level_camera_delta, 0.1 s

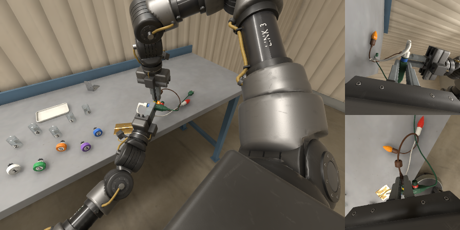R -64 362 514, 3 99 12, 96 0 -29, 8. L -75 383 471, 28 -22 93, -6 -97 -22, 18. Camera 487, 0 67 74, 100 0 0

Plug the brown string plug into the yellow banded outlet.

R501499504498500501492 L502497505500500500482
